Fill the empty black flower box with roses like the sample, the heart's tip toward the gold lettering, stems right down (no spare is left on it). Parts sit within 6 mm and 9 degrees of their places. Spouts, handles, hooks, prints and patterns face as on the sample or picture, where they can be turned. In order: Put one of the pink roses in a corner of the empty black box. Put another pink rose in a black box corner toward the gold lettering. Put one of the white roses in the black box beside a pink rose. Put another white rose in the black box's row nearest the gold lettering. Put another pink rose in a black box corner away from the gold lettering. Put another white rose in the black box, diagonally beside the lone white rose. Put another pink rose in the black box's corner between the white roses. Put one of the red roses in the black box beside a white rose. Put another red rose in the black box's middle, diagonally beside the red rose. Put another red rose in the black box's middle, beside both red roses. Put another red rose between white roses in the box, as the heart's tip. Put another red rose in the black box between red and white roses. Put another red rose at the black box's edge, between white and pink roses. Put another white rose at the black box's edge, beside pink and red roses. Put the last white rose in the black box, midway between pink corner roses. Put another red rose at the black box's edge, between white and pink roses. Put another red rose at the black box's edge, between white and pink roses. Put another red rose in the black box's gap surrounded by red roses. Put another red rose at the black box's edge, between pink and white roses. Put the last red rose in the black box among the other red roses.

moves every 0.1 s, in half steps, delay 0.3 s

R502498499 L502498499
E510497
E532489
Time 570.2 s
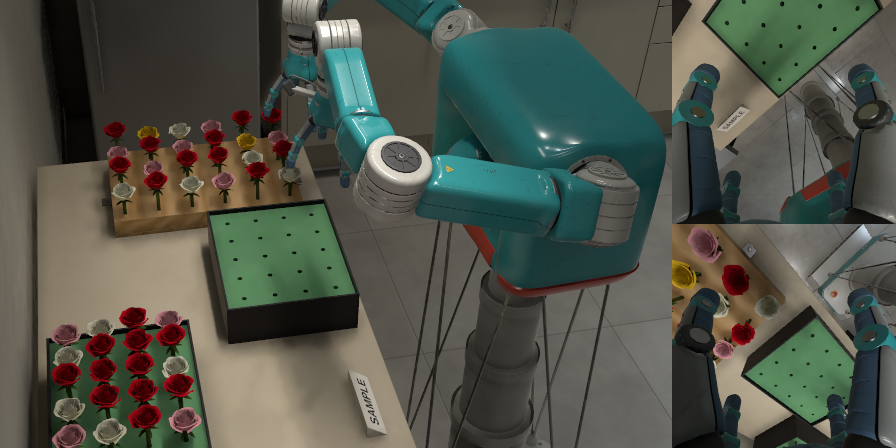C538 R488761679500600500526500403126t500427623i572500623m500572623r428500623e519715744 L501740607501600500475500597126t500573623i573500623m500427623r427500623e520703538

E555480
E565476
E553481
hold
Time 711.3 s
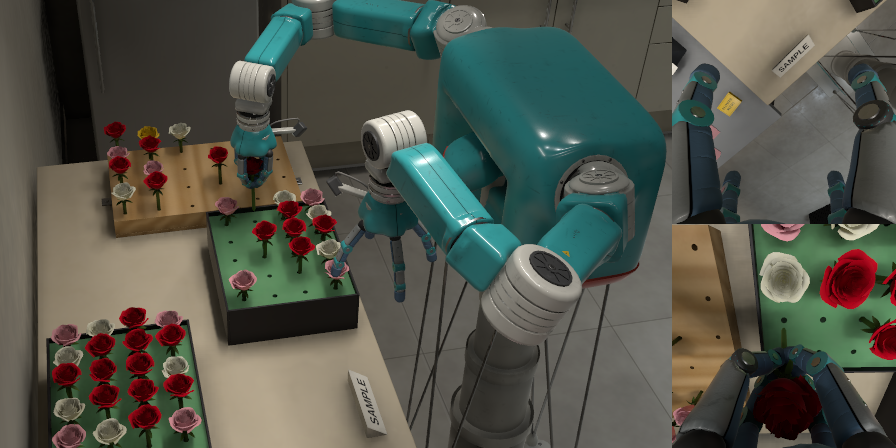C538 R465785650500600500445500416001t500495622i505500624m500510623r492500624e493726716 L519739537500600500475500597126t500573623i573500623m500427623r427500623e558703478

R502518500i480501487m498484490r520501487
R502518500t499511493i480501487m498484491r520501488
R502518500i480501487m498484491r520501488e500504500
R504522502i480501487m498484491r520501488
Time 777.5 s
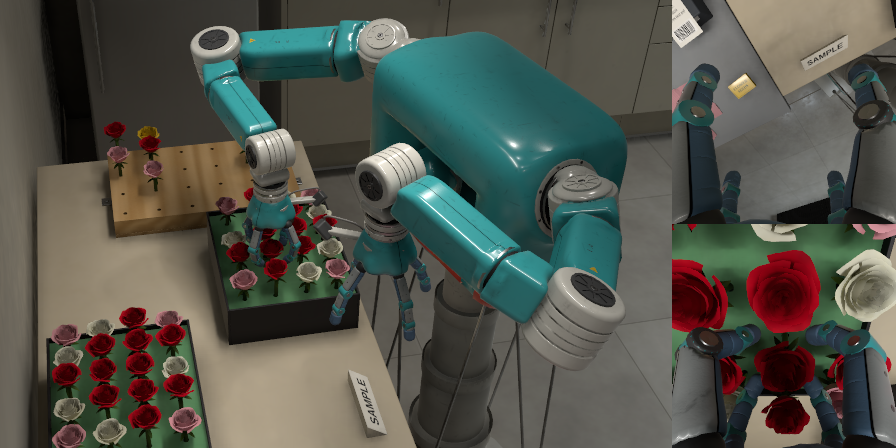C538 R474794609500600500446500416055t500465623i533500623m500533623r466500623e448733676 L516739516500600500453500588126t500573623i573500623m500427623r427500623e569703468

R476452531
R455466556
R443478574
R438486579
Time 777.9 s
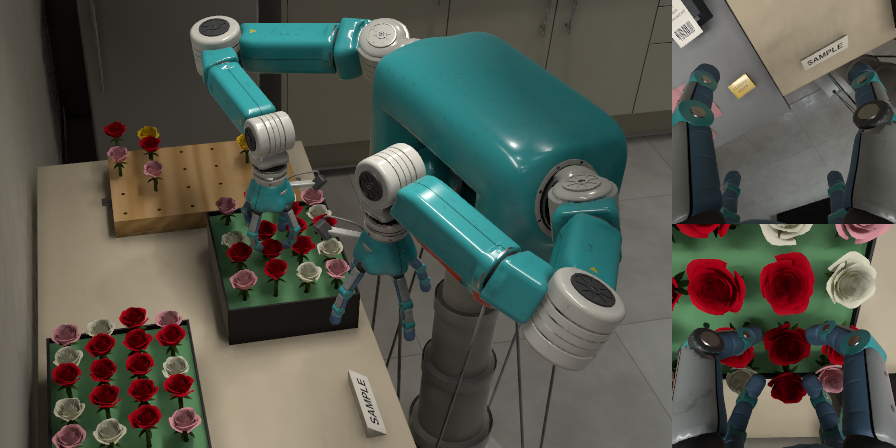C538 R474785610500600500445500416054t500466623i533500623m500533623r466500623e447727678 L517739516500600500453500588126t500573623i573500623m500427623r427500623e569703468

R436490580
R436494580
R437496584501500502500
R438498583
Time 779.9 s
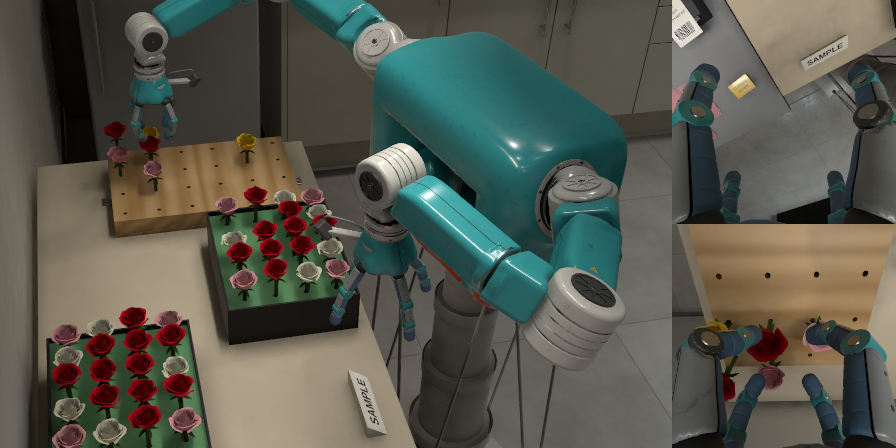C538 R410788699500600500445500416054t500466623i533500623m500533623r466500623e474710723 L517740516500600500453500588126t500573623i573500623m500427623r427500623e569703468

R502514499
hold
hold
hold
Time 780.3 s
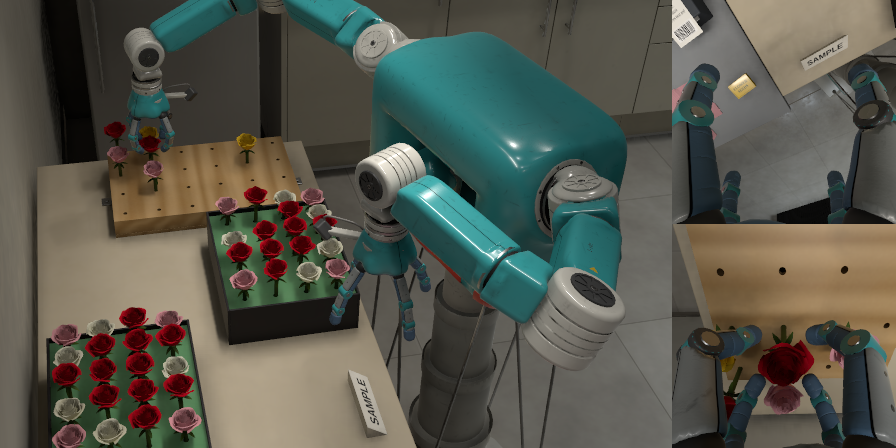C538 R408798702500600499445499416054t500466623i533500623m500533623r466500623e472715722 L516739516500600500453500588126t500573623i573500623m500427623r427500623e569703468

R501506502t500504500i495500500m500495500r505500500
R501514502
R501516502t500504500m500495500r505500500
R500516500t500504500i495500500m500495500r505500500
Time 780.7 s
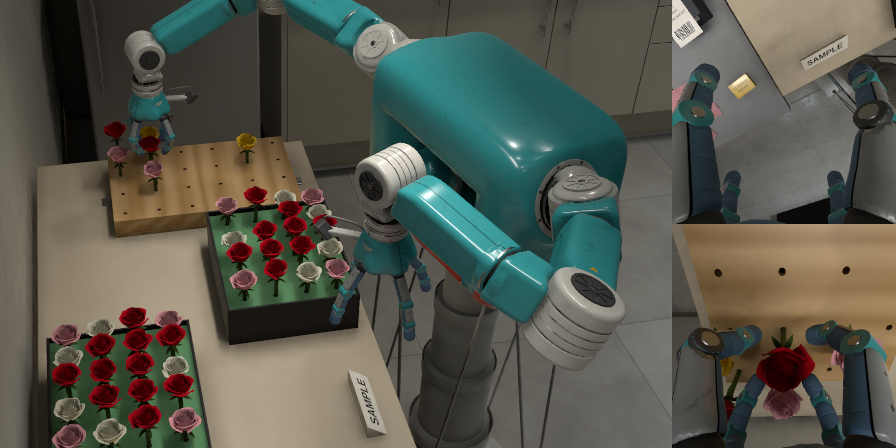C538 R408799702500600500445499416054t500466623i533500623m500533623r466500623e472715722 L517739516500600500453500588126t500573623i573500623m500427623r427500623e569703468

R502514499t500504500i496500500m500495500r505500500
R503512501t500504500i496500500m500495500r505500500
R501510502t500504500i495500500m500495500r505500500
R500508500t500504500m500495500r505500500
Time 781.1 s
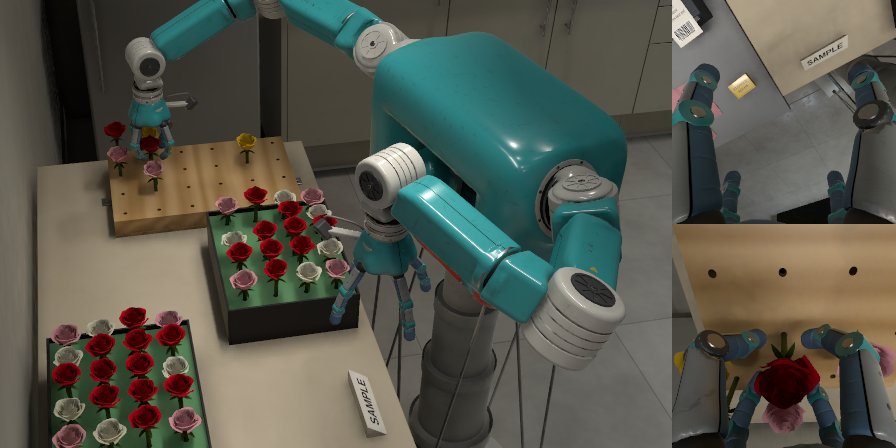C538 R408803702500600500445499416043t500472623i528500623m500528623r472500623e471717721 L517739516500600500453500588126t500573623i573500623m500427623r427500623e569703468

R500504500t500504500i495500500m500495500r505500500
R501504502t500504500i495500500m500495500r506500500
R503504501t500504500i495500500m500495500r506500500
R502502499t500504500i495500500m500495500r506500500
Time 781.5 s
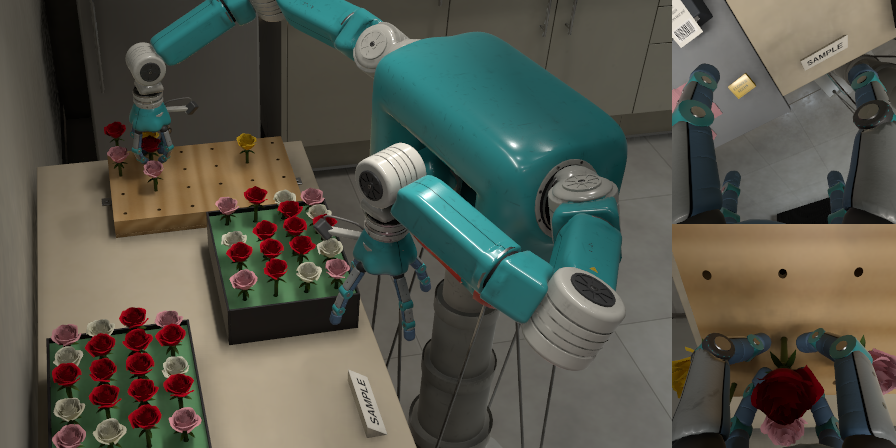C538 R408806702500600500445499416032t500476623i523500623m500522623r478500623e471719721 L517739516500600500453500588126t500573623i573500623m500427623r427500623e569703468

R500500500t500504500i495500500m500495500r506500500
R501500502t500504500i495500500m500495500r506500500
R503500501t500504500i495500500m500494500r506500500
Rt500504500i495500500m500494500r506500499
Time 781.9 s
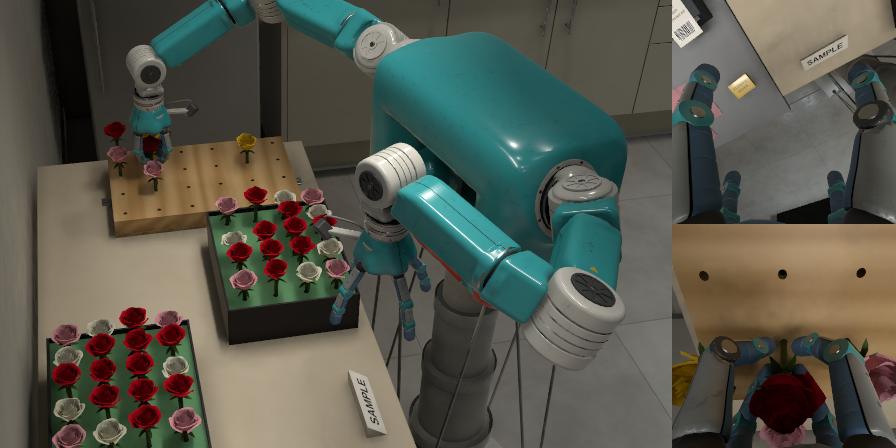C538 R408807702500600500445499416022t500481623i518500623m500517623r484500624e470719721 L517739516500600500453500588126t500573623i573500623m500427623r427500623e569703468

Rt500504500i495500500m500494499r506500499
R500498500t500504500i495500500m500494499r506500499
Rt500505500i495500499m500499499r501500499
R503496501t500505500i494500499r500500499
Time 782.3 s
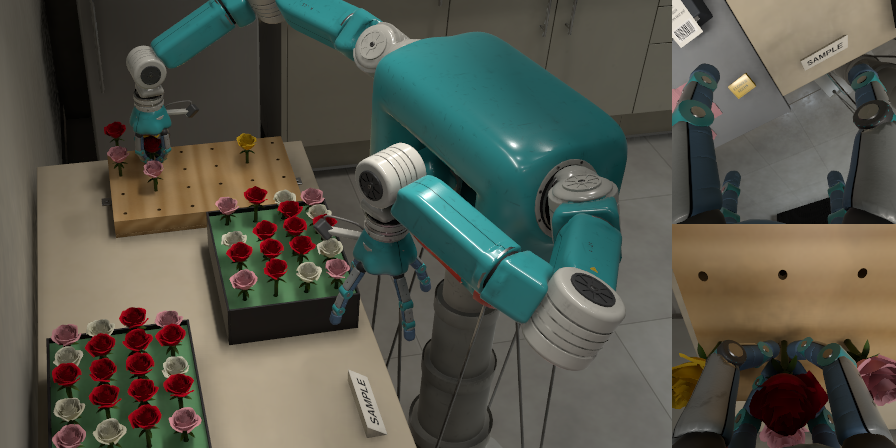C538 R408807702500600500445499416012t500486623i512500623m500511624r490500624e470720721 L517739516500600500453500588126t500573623i573500623m500427623r427500623e569703468

R503484501t500505500i499500499
R502464499t500505500
R504436495t500501499i498500499m500498499r502500499
R509416491t500504497i490500496m500491496r509500496
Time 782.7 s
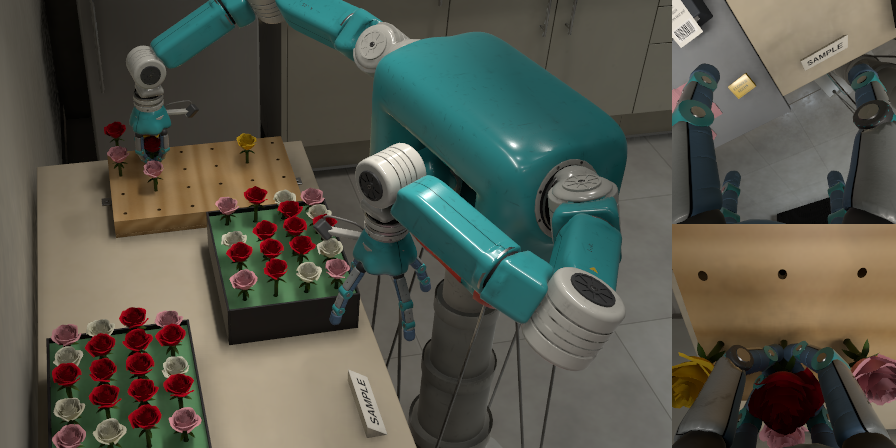C538 R408807702500600500445500416006t500491623i508500624m500510623r490500624e470720720 L517739516500600500453500588126t500573623i573500623m500427623r427500623e569703468

R514406483t500508494i484500491m500484491r515500491
R520404473t500512493i481500489m500480488r519500489
R528408460t500510494i483500489r518500489
R536418449
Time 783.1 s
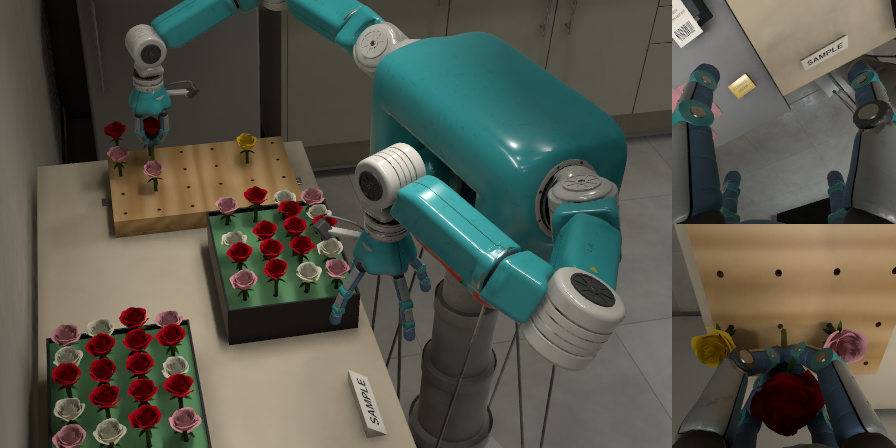C538 R410792700499600500445499416003t500493623i507500623m500510623r491500623e473713722 L517739516501600500453500588126t500573623i573500623m500427623r427500623e569703468

R544434438
R550446429
R554462423
R555476418
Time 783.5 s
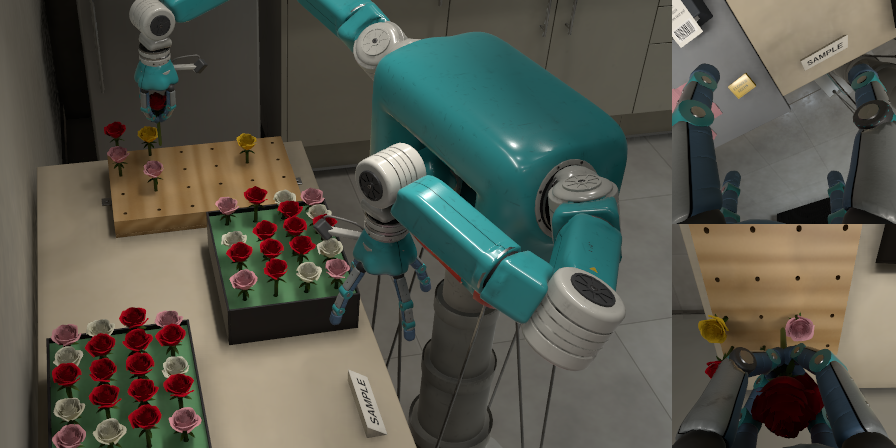C538 R416774690499600500445499416001t500494622i506500623m500509623r492500623e478705725 L517739516501600500453500588126t500573623i573500623m500427623r427500623e569703468

R558488414
R558494414499500498500
R557500417e470510478
R557506417e464512472
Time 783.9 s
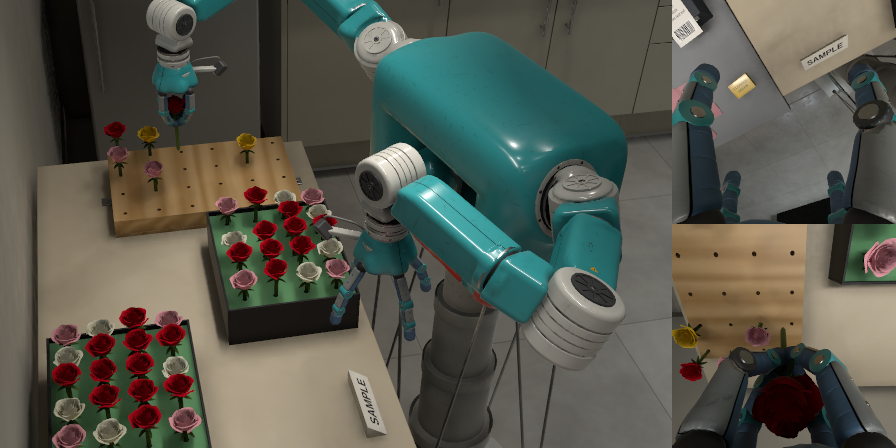C538 R428767673499600500445499416001t500494622i506500622m500509623r492500623e479702725 L517739516500600500453500588126t500573623i573500623m500427623r427500623e569703468

R558510414
R557516417
R555526420
R551536427i484501489r518501488
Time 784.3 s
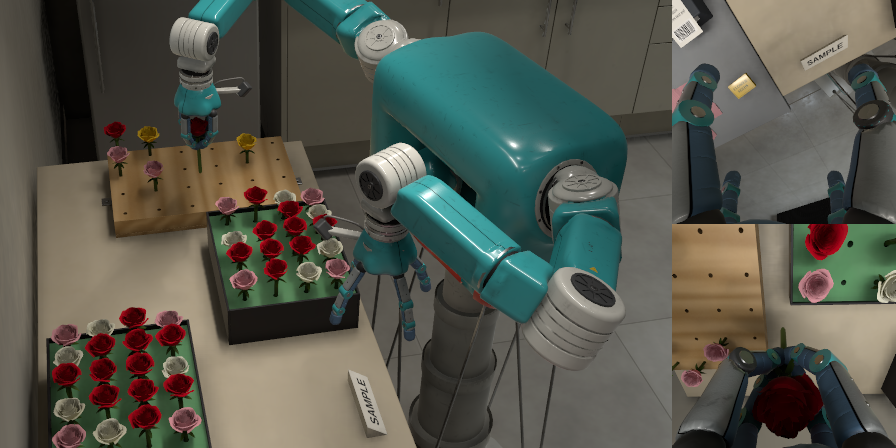C538 R440768654499600500445500416001t500494622i506500622m500509623r492500623e473705720 L517739516500600500453500588126t500573623i573500623m500427623r427500623e569703468

R539544442i484501489r518501488
R526548461i484501490r518501489
R516542482i484501490r517501489
R506528494i484501490r518501489
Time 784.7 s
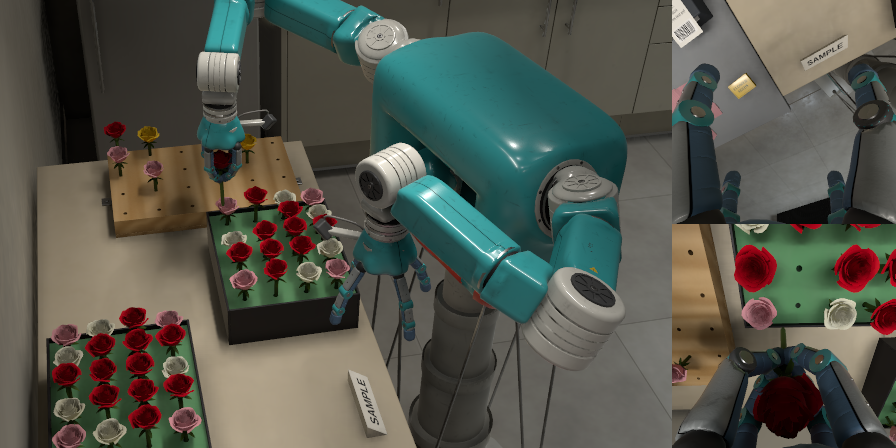C538 R452775637499600500445499416001t500494622i506500622m500509623r492500623e462712710 L517739516500600500453500588126t500573623i573500623m500427623r427500623e569703468

R503512501i484501490r518501489
R501502502i484501490r518501489
Ri484502490m499481488r518502489
Ri484502490m499481488r518502489
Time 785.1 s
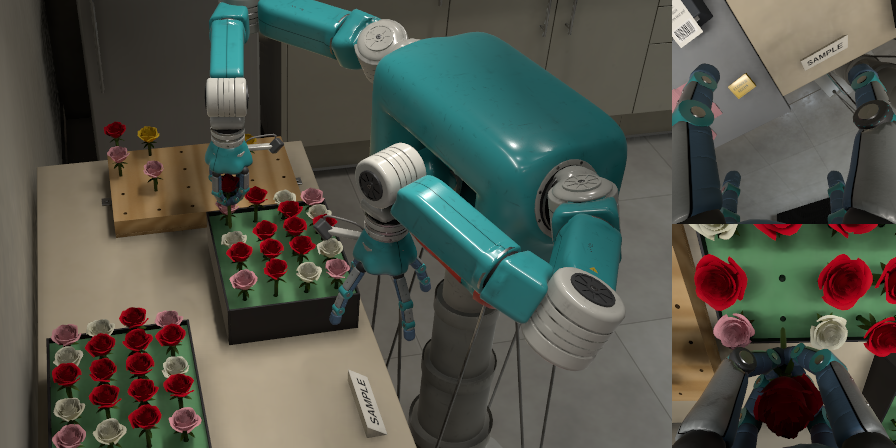C538 R454783633500600500445499416001t500494622i506500622m500509623r492500623e458719705 L517739516500600500453500588126t500573623i573500623m500427623r427500623e569703468

Ri484502490m499481488r518502489
Ri484502490m499481488r518502489
R501502502i484502490m499481488r518502489
R501514502i484502490m499481488r518502489
R502522499i484502490m499481488r518502489
R502524499i484502490m499481488r518502489
